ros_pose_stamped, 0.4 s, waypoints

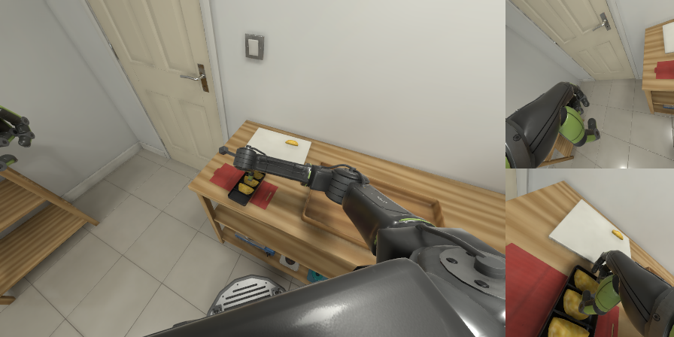R 535 -141 16, 1 1 -100, 72 -69 0, 25, tips 17 19 107, 17 74 108, 6 44 71, -10 41 62, -22 40 56. L 402 332 376, 1 1 -100, -100 0 -1, 15, tips 17 -26 107, 18 -68 108, 6 -43 74, -10 -40 66, -22 -39 60. Base. Head -14 50. Camera 97 -17 592, 62 -16 -77, -24 -97 0
right_pose: {position: {x: 0.5354, y: -0.1407, z: 0.0163}, orientation: {x: -0.920, y: -0.392, z: -0.005, w: 0.002}}
right_gripper: {position: 0.0245}
right_thumb: {thumb_x: 0.0165, thumb_y: 0.0194, thumb_z: 0.1070}
right_index: {index_x: 0.0165, index_y: 0.0735, index_z: 0.1079}
right_middle: {middle_x: 0.0063, middle_y: 0.0443, middle_z: 0.0706}
right_ring: {ring_x: -0.0097, ring_y: 0.0409, ring_z: 0.0622}
right_little: {little_x: -0.0220, little_y: 0.0402, little_z: 0.0559}
left_pose: {position: {x: 0.4021, y: 0.3319, z: 0.3759}, orientation: {x: -0.706, y: 0.708, z: 0.000, w: 0.004}}
left_gripper: {position: 0.0148}
left_thumb: {thumb_x: 0.0173, thumb_y: -0.0257, thumb_z: 0.1065}
left_index: {index_x: 0.0175, index_y: -0.0676, index_z: 0.1077}
left_middle: {middle_x: 0.0063, middle_y: -0.0435, middle_z: 0.0744}
left_ring: {ring_x: -0.0098, ring_y: -0.0404, ring_z: 0.0658}
left_little: {little_x: -0.0216, little_y: -0.0390, little_z: 0.0598}
base: {forward: 0.0000, left: 0.0000, turn_left: 0.000}
head: {pan: -0.243, tilt: 0.872}

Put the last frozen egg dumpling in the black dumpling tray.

right_pose: {position: {x: 0.5354, y: -0.1415, z: 0.0466}, orientation: {x: -0.920, y: -0.391, z: -0.005, w: 0.002}}
right_gripper: {position: 0.0291}
right_thumb: {thumb_x: 0.0155, thumb_y: 0.0165, thumb_z: 0.1068}
right_index: {index_x: 0.0155, index_y: 0.0776, index_z: 0.1079}
right_middle: {middle_x: 0.0063, middle_y: 0.0440, middle_z: 0.0739}
right_ring: {ring_x: -0.0098, ring_y: 0.0410, ring_z: 0.0650}
right_little: {little_x: -0.0220, little_y: 0.0402, little_z: 0.0582}
left_pose: {position: {x: 0.4024, y: 0.3319, z: 0.3759}, orientation: {x: -0.706, y: 0.708, z: 0.000, w: 0.004}}
left_gripper: {position: 0.0146}
left_thumb: {thumb_x: 0.0174, thumb_y: -0.0254, thumb_z: 0.1068}
left_index: {index_x: 0.0175, index_y: -0.0677, index_z: 0.1078}
left_middle: {middle_x: 0.0063, middle_y: -0.0435, middle_z: 0.0745}
left_ring: {ring_x: -0.0100, ring_y: -0.0405, ring_z: 0.0656}
left_little: {little_x: -0.0213, little_y: -0.0391, little_z: 0.0595}
base: {forward: -0.0001, left: -0.0002, turn_left: 0.000}
head: {pan: -0.241, tilt: 0.872}
